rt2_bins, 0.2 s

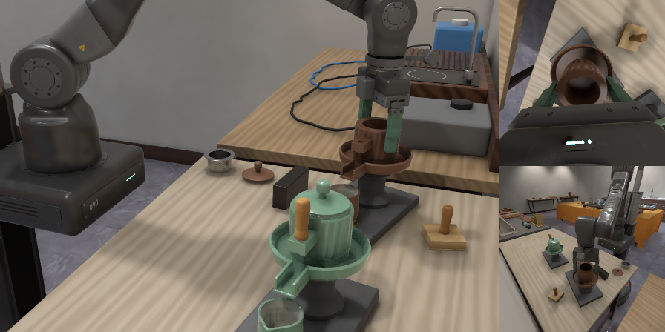R 644 166 953, 0 0 -100, 59 -80 0, 90. Base. Camera 740 -809 1310, -31 86 -40, 94 34 1

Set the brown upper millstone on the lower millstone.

0 128 128 128 128 128 128 27 128 128 128
